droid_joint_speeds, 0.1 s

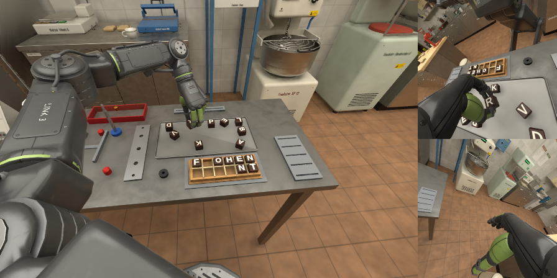R joints 143 78 -97 102 95 -98 24, 391 -412 348, 0 0 -100, 100 0 0, 96, tips 15 -12 123, 21 106 124, 4 106 125, -13 107 122, -28 104 102. L joints 99 49 -105 68 133 -92 -99, 485 300 88, -1 5 -100, 44 90 4, 24, tips 15 -26 124, 24 -65 126, 7 -66 126, -10 -41 58, -22 -41 53. Torso joints 400. Base. Head 27 47. Camera 94 35 489, 61 31 -73, 45 -89 0

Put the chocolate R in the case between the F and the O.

[0.00, 0.00, 0.00, 0.00, 0.00, 0.00, 0.00, 0.00, 0.000, 0.000, 0.000, 0.000, 0.000, 0.000, 0.000, 0.000, 0.000, 0.000, 0.000, 0.000, 0.000, 0.000, 0.000, 0.17, 0.48, -0.01, 0.90, -0.22, 0.89, 1.55, 0.91, 0.000, 0.000, 0.000, 0.000, 0.000, 0.000, 0.000, 0.000, 0.000, 0.000, 0.000, 0.000, 0.000, 0.000, 0.000, 0.001, 0.000, 0.000, 0.00, 0.00, 0.00]
